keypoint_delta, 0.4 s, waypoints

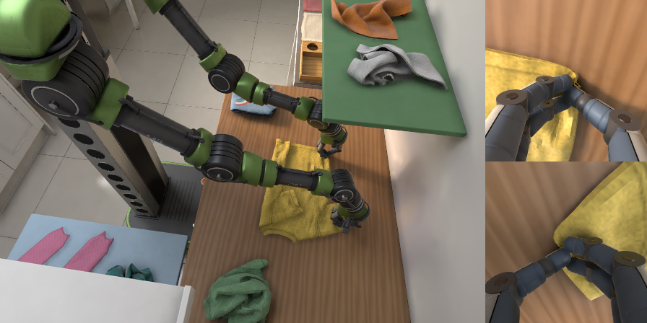R 343 952 326, 0 100 0, -91 0 41, 0, tips 0 -4 140, 12 6 144, -12 7 143. L 328 949 606, 1 100 0, 99 -1 -11, 0, tips 0 5 145, 12 -2 146, -12 -1 146. Base. Camera 1766, 0 86 51, 100 0 0

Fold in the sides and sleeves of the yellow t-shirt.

R497496500499501501499501501t500512494i500490496m500490496 L499499501499501501499501501t500476485i500519490m500517490 B500500500
